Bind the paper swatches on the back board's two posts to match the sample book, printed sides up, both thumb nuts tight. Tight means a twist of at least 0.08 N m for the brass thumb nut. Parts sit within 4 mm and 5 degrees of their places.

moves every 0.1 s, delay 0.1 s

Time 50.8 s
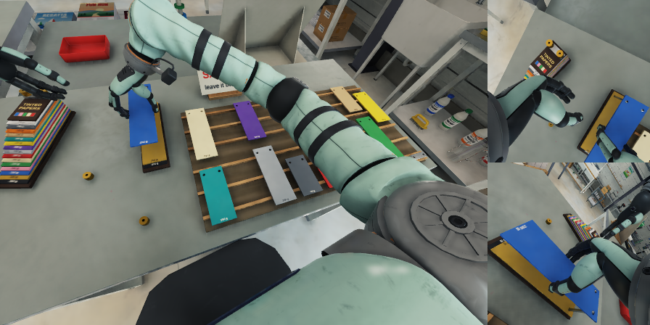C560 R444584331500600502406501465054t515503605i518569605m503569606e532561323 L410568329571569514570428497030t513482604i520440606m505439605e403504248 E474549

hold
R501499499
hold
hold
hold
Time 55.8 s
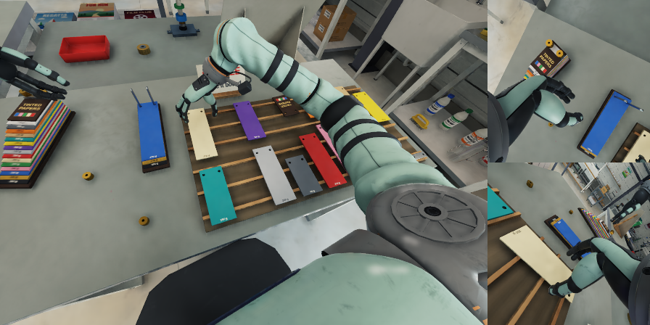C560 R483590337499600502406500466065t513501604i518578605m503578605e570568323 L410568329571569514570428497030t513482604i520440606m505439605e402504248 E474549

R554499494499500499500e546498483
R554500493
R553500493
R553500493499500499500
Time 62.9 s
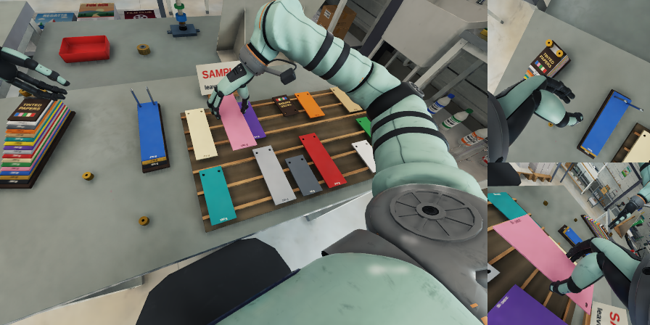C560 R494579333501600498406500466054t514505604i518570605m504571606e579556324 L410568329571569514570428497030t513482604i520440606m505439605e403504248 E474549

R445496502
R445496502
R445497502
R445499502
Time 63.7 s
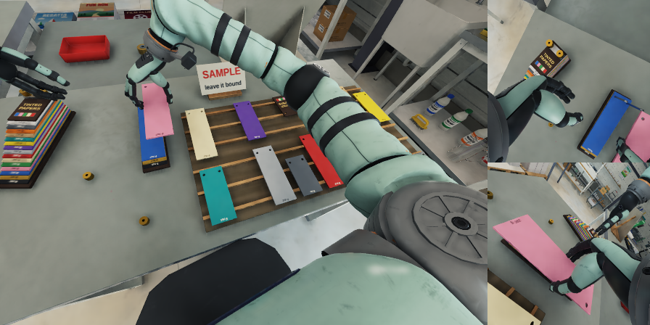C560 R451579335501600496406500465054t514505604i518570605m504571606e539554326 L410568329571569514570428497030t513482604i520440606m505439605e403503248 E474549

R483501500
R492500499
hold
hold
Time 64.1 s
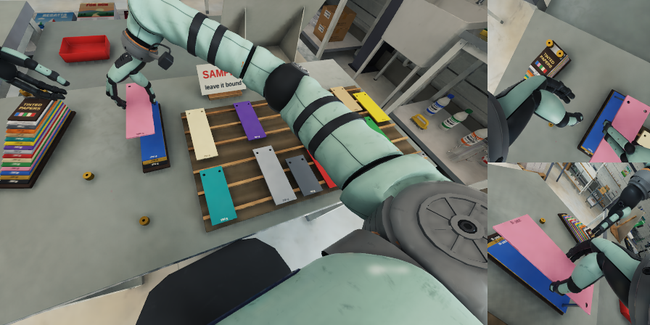C560 R442580336501600497406500466054t514505604i518570605m504571606e529553323 L410568329571569514570428497030t513482604i520440606m505439605e403503248 E474549

R501499499
hold
hold
R502498499
hold
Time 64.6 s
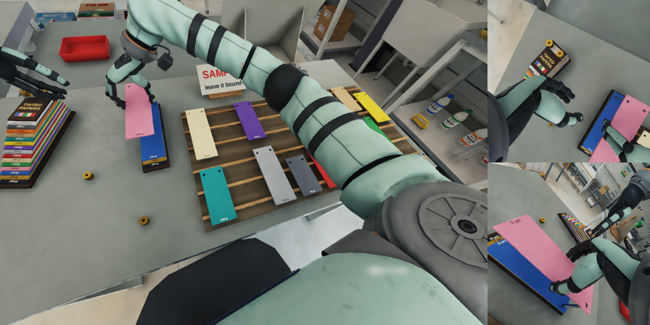C560 R442581336500600498406500466054t514505604i518570605m504571606e529553323 L410568329571569514570428497030t513482604i520440606m505439605e403503248 E474549

hold
hold
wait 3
R502499499503500501500
R503500498505501502500
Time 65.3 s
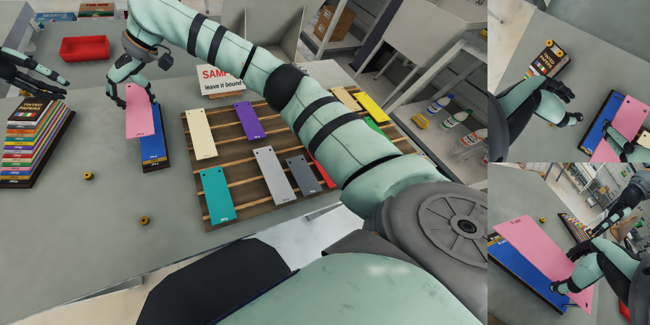C560 R442580336500600498406500466054t514505604i518570605m504571606e530553323 L410568329571569514570428497030t513482604i520440606m505439605e403503248 E474549

R503501498504501502500
R502501499
R501502500
R500504499
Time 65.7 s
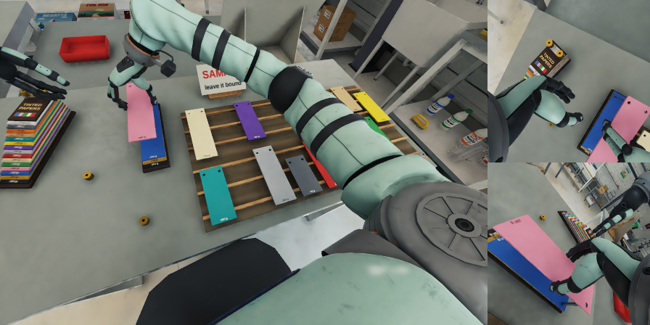C560 R442582336498600503406499466054t514505604i518570605m504571606e532555324 L410568329571569514570428497030t513482604i520440606m505439605e403503248 E474549

R501504499
R501503499
R501502499
R501502499
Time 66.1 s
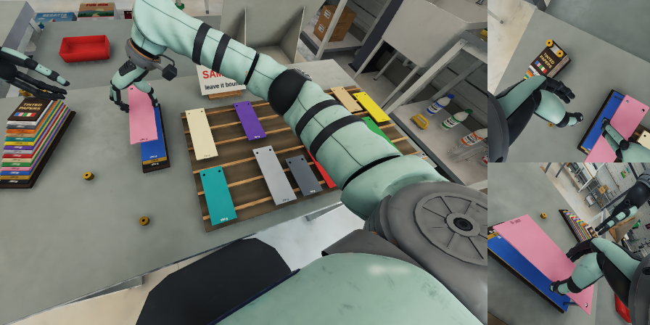C560 R442584336498600503406499466054t514505604i518570605m504571606e532556324 L410568329571569514570428497030t513482604i520440606m505439605e403503248 E474549

hold
hold
hold
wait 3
R501495498
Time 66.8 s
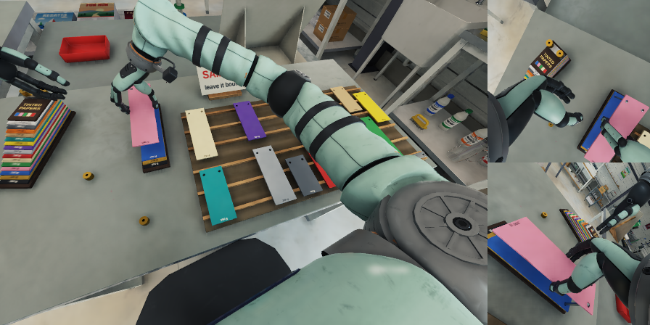C560 R442585336498600503406499466054t514505604i518570605m504571606e532557324 L410568329571569514570428497030t513482604i520440606m505439605e403503248 E474549

R501493498
hold
R501500499
R501502499
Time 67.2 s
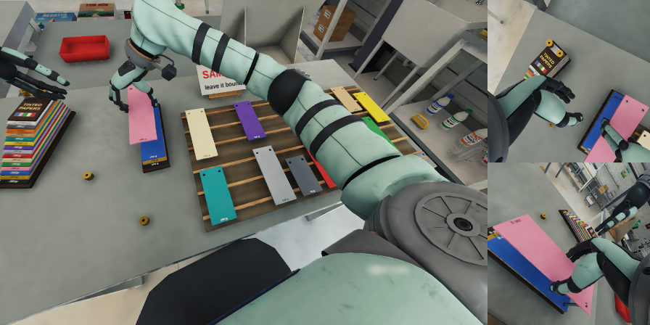C560 R442583336498600503406499466054t514505604i518570605m504571606e532556324 L410568329571569514570428497030t513482604i520440606m505439605e403503248 E474549

R501502499
hold
hold
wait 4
R502500499
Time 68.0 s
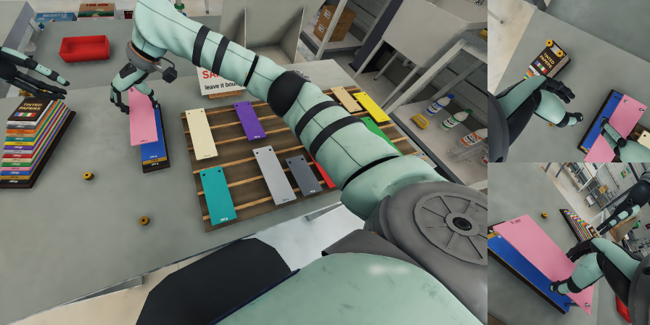C560 R442585336498600503406499466054t514505604i518570605m504571606e532557324 L410568329571569514570428497030t513482604i520440606m505439605e403503248 E474549

R502502499
R501505499
R501509499
R501512499
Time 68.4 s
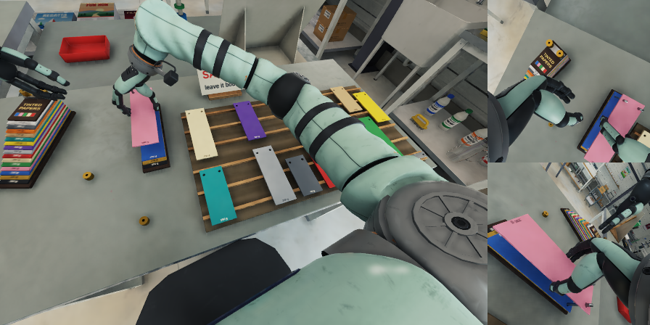C560 R442587336498600503406499466054t514505604i518570605m504571606e532558323 L410568329571569514570428497030t513482604i520440606m505439605e403503248 E474549

R501512499
R501511499
R501511499
R501512499
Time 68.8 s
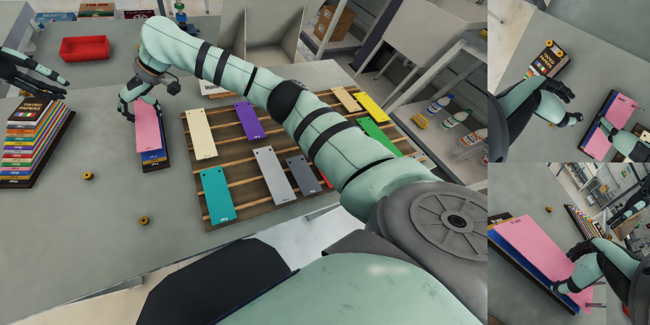C560 R442594336498600503406499466054t514505604i518570605m504571606e533562322 L410568329571569514570428497030t513482604i520440606m505439605e403503248 E474549

R501511499
R501506499
R501502499
hold
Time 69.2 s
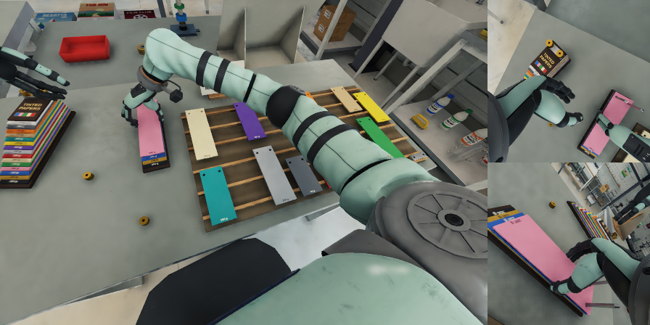C560 R442597336498600503406499466054t514505604i518570605m504571606e533564322 L410568329571569514570428497030t513482604i520440606m505439605e403503248 E474549

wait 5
Rt500506500i500496500m500497500
Rt499500500i500499500m500499500
Rt500499500i500501500m500501500
Rt500499500i500502500m500502500
Rt500499500i500503500m500503500
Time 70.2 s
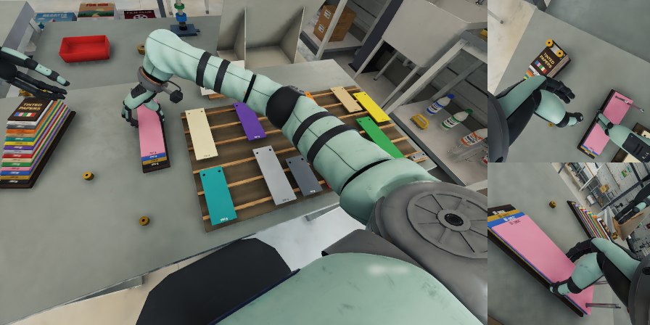C560 R442598336498600503406499466056t514503604i518571605m504571606e533564322 L410568329571569514570428497030t513482604i520440606m505439605e403503248 E474549

Rt500498500i500503500m500503500
Rt500495500i500507500m500507500
Rt499497500
hold
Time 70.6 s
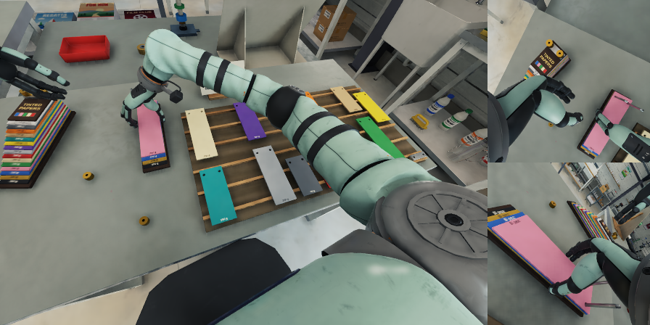C560 R442598336498600503406499466066t514499604i518577605m504577606e533564322 L410568329571569514570428497030t513482604i520440606m505439605e403503248 E474549

hold
hold
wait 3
R502495499
R502490499
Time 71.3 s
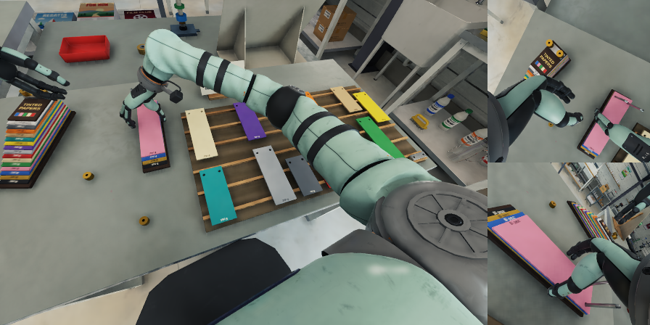C560 R442597336498600503406499466069t513499604i518579605m504580606e533564322 L410568329571569514570428497030t513482604i520440606m505439605e403503248 E474549

R506484501
R513479503
R522477506
R530477510
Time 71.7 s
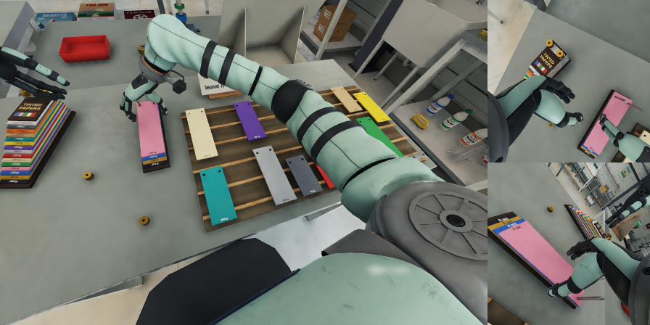C560 R446590337498600503406499466069t513499604i518579605m504580606e535561324 L410568329571569514570428497030t513482604i520440606m505439605e403503248 E474549

R534478511
R533479510
R526483508
R518488505
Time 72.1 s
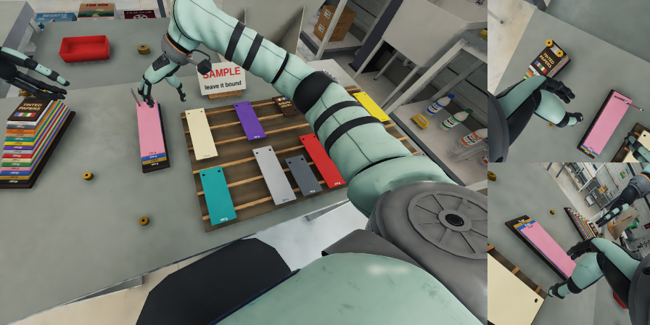C560 R460581342498600503406499466069t513499604i518579605m504580606e547557327 L410568329571569514570428497030t513482604i520440606m505439605e403503248 E474549

R511493502
R505497501
hold
R500498499
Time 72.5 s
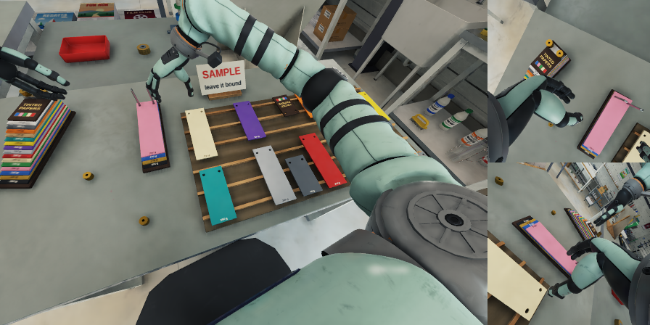C560 R464579343498600503406499466069t513499604i518579605m504580606e551556327 L410568329571569514570428497030t513482604i520440606m505439605e403503248 E474549

hold
hold
hold
Re500492501
Re503483502
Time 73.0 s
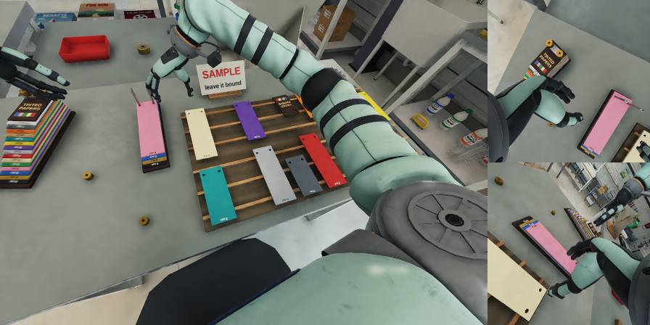C560 R463579343498600503406499466069t513499604i518579605m504580606e551554328 L410568329571569514570428497030t513482604i520440606m505439605e403503248 E474549

Re504479503
R502498499e504482502
R505497500502501501500e506490501
R508494501505502502500
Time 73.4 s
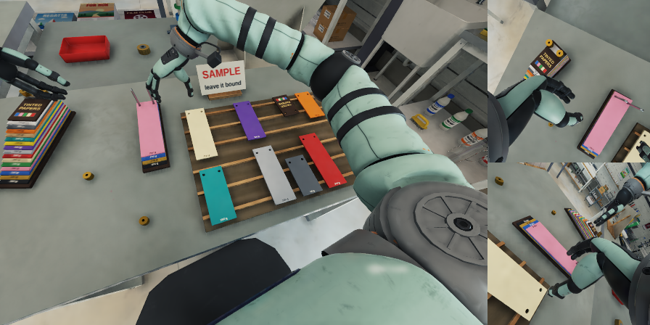C560 R464579344498600503406499467069t513499604i518579605m504580606e555547329 L410568329571569514570428497030t513482604i520440606m505439605e403503248 E474549

R512493502508503503500
R515492503510504504500
R519490505512505505500
R523488507514506507500
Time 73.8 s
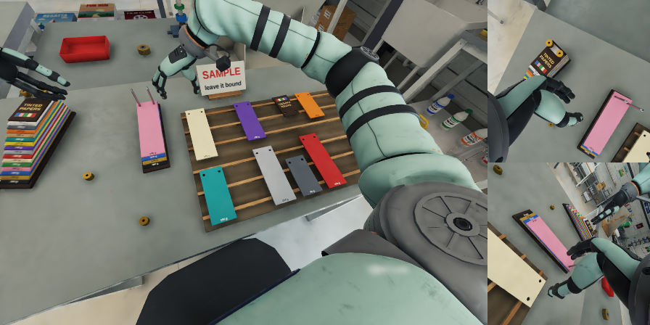C560 R468577345494599515404499471069t513499604i518579605m504580606e561546328 L410568329571569514570428497030t513482604i520440606m505439605e403504248 E474549

R528487508516507508500
R531486508516507509500
R532484508516507509500
R533484509516507508500
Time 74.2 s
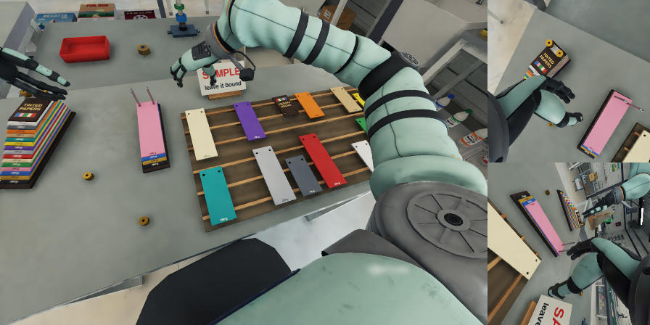C560 R481571351484590541402491481069t513499604i518579605m504580606e584545323 L410568329571569514570428497030t513482604i520440606m505439605e403504248 E474549

R533485508515506508500
R533485507514504507500
R534485507514504506500
R534486506513503505500
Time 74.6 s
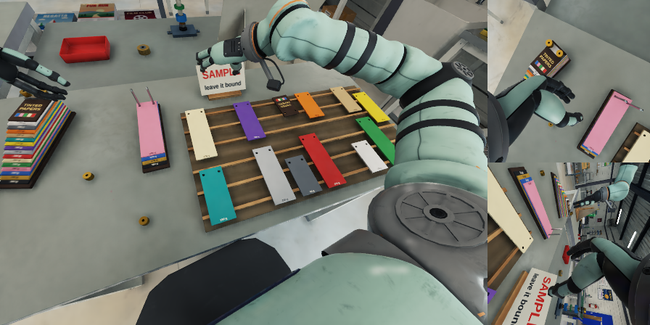C560 R494565355479577560402484486069t513499604i518579605m504580606e597543317 L410568329571569514570428497030t513482604i520440606m505439605e402504248 E474549

R534487505513502504500
R534487505512502504500
R534487504511501502500
R533488503511500501500
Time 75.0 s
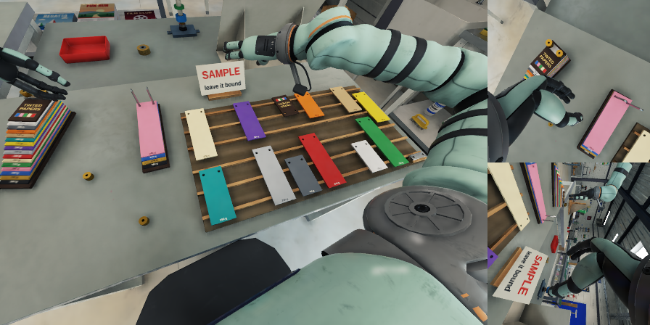C560 R511558359476560576403479486069t513499604i518579605m504580606e613532301 L410568329571569514570428497030t513482604i520440606m505439605e402504248 E474549

R532489501510499500500
R532490500509498499500
R532492499508497498500
R533494496506497497500
